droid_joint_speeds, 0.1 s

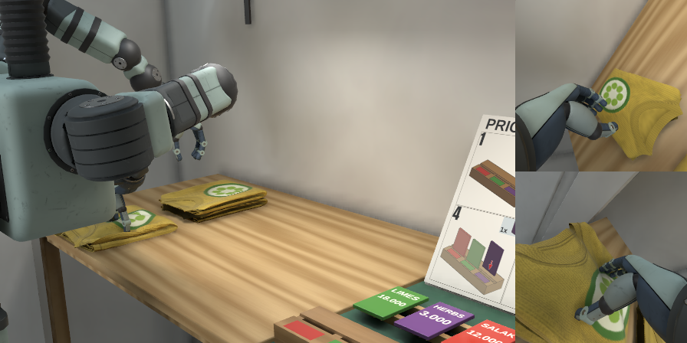R joints 98 -23 70 83 31 2 -71, 302 282 20, 0 2 -100, 0 100 2, 80, tips 13 -7 102, 17 81 106, 3 90 105, -11 90 102. L joints 152 38 10 113 22 -5 -39, 506 297 135, -8 2 -100, -98 17 8, 32, tips 13 -17 104, 18 -62 105, 3 -61 105, -10 -62 102. Torso joints 672. Base. Camera -329 -1055 465, 59 77 -23, 79 -62 -5

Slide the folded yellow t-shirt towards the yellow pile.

[0.00, -0.02, 0.00, -0.03, 0.00, -0.01, 0.00, 0.01, 0.000, 0.000, 0.000, 0.000, 0.000, 0.000, 0.000, 0.000, 0.000, 0.000, 0.000, 0.000, 0.00, 0.00, 0.00, 0.00, 0.00, 0.00, 0.00, 0.60, 0.000, 0.000, 0.000, 0.000, 0.000, 0.000, 0.000, 0.000, 0.000, 0.000, 0.000, 0.000, 0.000, 0.000, 0.000, 0.00]
